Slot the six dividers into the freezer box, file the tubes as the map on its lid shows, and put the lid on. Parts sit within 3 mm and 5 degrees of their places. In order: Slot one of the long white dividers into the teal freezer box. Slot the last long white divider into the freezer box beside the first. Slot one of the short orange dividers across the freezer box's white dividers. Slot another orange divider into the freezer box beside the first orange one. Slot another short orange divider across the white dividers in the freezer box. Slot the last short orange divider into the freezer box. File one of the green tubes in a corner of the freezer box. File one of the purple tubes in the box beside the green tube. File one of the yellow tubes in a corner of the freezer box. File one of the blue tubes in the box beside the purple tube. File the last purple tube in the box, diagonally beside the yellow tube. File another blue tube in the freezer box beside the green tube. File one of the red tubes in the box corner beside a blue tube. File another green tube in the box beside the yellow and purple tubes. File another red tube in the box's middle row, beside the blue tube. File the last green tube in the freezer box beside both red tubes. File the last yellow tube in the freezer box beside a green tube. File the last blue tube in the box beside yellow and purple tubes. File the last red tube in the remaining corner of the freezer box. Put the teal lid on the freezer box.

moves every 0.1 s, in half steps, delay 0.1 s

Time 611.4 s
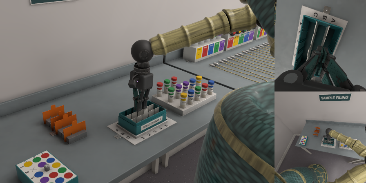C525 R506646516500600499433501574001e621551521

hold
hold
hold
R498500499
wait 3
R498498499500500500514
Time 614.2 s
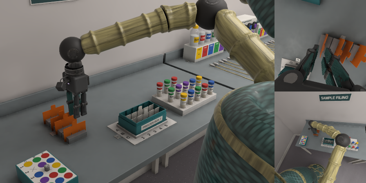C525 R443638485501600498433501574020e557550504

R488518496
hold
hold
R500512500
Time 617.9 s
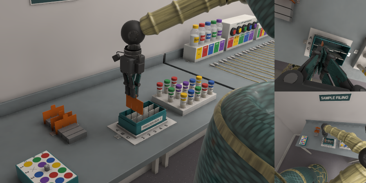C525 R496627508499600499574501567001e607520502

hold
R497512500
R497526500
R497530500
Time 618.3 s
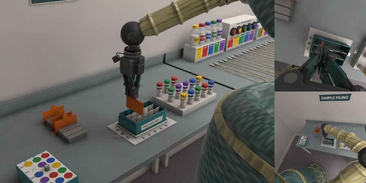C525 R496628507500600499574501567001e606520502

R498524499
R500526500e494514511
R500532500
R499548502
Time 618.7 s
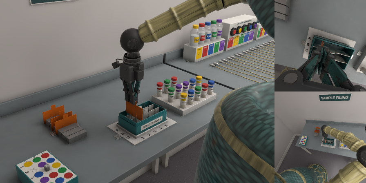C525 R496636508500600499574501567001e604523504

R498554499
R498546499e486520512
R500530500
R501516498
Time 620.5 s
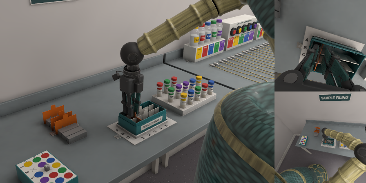C525 R496645508500600499574501567020e601526506

R469454493500476500500
R438452488500454500500e469514506
R412470486500440500500e443532513
R398490483500432500500e423542513
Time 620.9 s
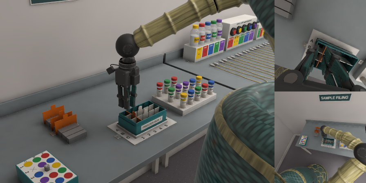C525 R487636506500600499557501582020e595528506

R393500481500426500500e413550510
R393500481500420500500e413554507
R393500481500418500500e413554502
R394502482500418503500e413552497
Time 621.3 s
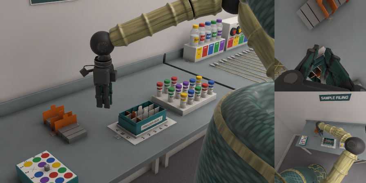C525 R467636503501600499511501599020e581536508

R393502481500424503500e412554491
R393502481502428501500e410554484
R395508480502436501500e409552479
R404516482502448501500e415550475
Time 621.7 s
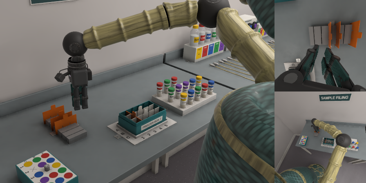C525 R445636499501600499455501590020e561548506

R433524487502468501500
R464526494500484503500
R488516498
R499506502
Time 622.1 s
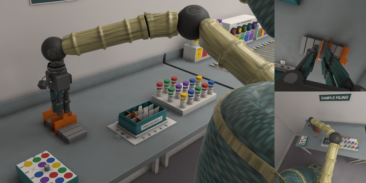C525 R429641496500600499433501574020e547557502

hold
hold
R500512500
R500524500
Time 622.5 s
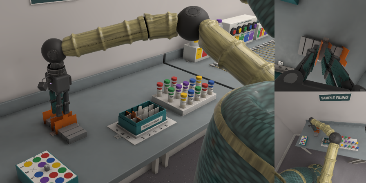C525 R429641496500600499433500574020e547557502

R500532500
R500528500
R501516498
hold
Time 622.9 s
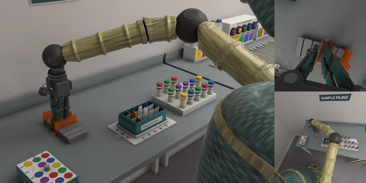C525 R429647496500600499433501574020e546560502

hold
R500500500500500500480
R500500500
hold
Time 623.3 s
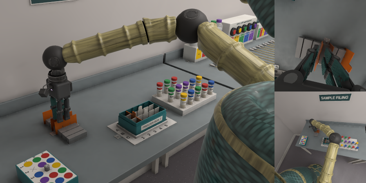C525 R429647496500600499433500574017e546559502

hold
hold
hold
R500484500e503498500
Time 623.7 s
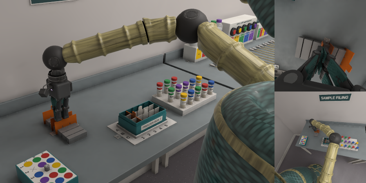C525 R429648496500600499433501574001e546559502

R500466500e504490498
R500440500e507476495
R503422500500502500500e510462490
R516412503500512500500e522452492
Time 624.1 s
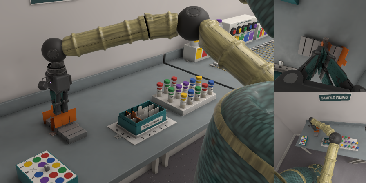C525 R429636496499600499433500574001e548555501

R533412506500526500500e538446497
R563436514500544500500e564444510
R590468518498556499500e582446519
R604490524498564499500e593450521
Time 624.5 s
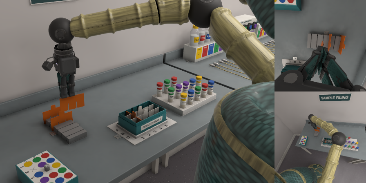C525 R442623499499600499458500591001e561543503

R605498525498570499500e594452517
R605500525498572499500e592454513
R606500524498574499500e592454507
R606502524500574497500e590456500
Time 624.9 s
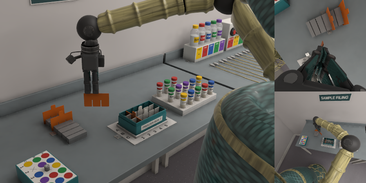C525 R461622503499600499502501600001e576535505

R605500525500572497500e588458496
R605500525498568499500e589460492
R604502524498562499500e590464490
R602504523498552499500e586472492
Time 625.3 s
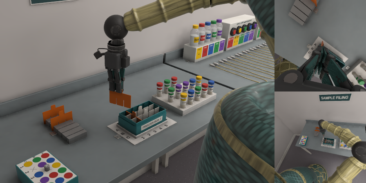C525 R487622509499600499557501582001e601524504

R593510521500542497500e577480493
R564518516501528498500e551490497
R535522508501514498500
R512514504500506497500
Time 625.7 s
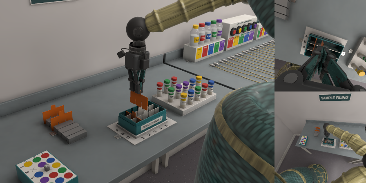C525 R502626513499600499574501568001e613521503

hold
R500498500500500500500
hold
R498502499
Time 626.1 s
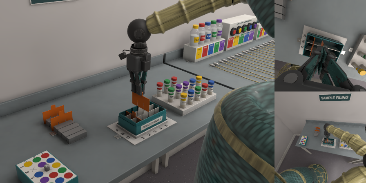C525 R502626513500600499574501567001e613521503

R497512500
R499520502
R499524502
R500524500
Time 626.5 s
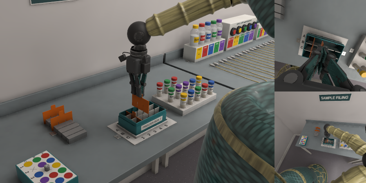C525 R502630513500600499574501567001e612522504

R498522499
R498520499
R500528500e497514510
R500540500e494520513
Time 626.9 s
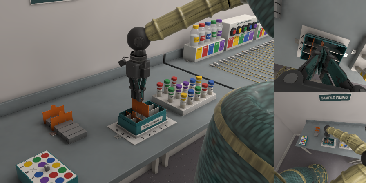C525 R502635513500600499574501567001e610524506

R500546500e490518512
R498546499e486516512
R498536499
R500524500
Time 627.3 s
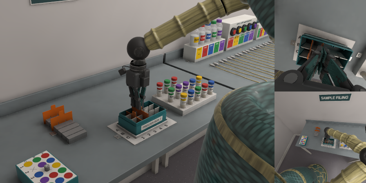C525 R502645513500600499574501567001e607528508

R500510500
R500504500
hold
hold
R500498500500500500514
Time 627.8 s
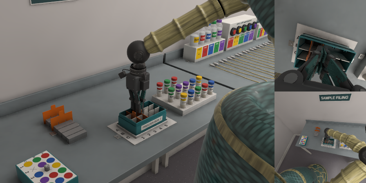C525 R502646513500600499574501567001e607528508

hold
hold
hold
R500498500
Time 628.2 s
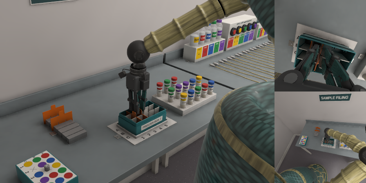C525 R502646513500600499574501567020e607528508

R500484500
R494468498500496500500
R469454493500480500500
R442452489500462500500e470508502
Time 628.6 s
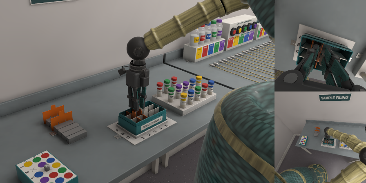C525 R501641513500600499572501569020e608527507

R415468488500450500500e444522509
R399488486500446500500e421532509
R392500485500440500500e411540508
R390502484502434501500e410546507
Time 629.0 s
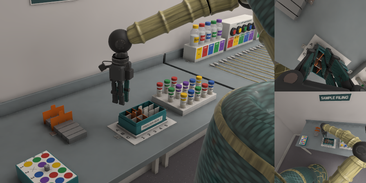C525 R482636510500600499542501591020e596530508

R391500482502428501500e412548504
R391500482500428503500e410550500
R391500482499428502500e410552494
R392502485502430501500e409552489
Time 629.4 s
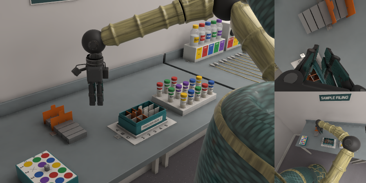C525 R456635507500600498484502599020e572543509

R392502485502436501500e407550482
R393502483502442501500e408548475
R396508483502448501500e407550469
R404516485500458503500e414548467
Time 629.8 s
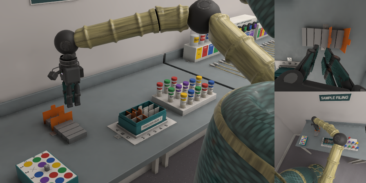C525 R436636504500600499447501585020e557552505

R433524490500474503500e440536475
R465526495502486501500e469526488
R489516501
R497506500
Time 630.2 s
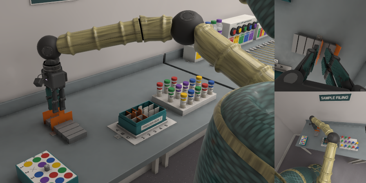C525 R424641502500600499433501574020e542561500

hold
hold
R501512498
R501524498
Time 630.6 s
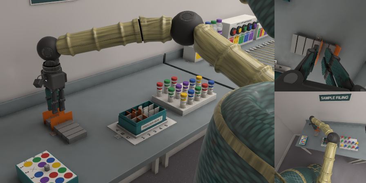C525 R424641502500600499433501574020e542561500

R501530498
R500528500
R500518500
hold
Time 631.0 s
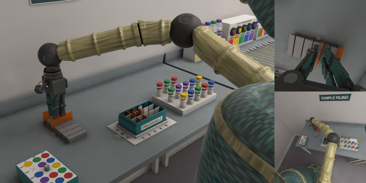C525 R424648502500600499433501574020e542563500

hold
R500498500500500500480
hold
hold
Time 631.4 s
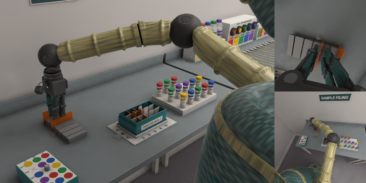C525 R424648502500600499433501574002e542563500

hold
hold
hold
R501484498
R501466498e506488499
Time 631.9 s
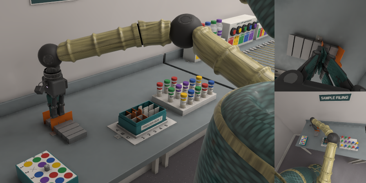C525 R424647502500600499433501574001e542563500

R501442498e508478496
R503424500500502500500e511466493
R514410501500510500500e521452493
R532412505500522500500e536446500
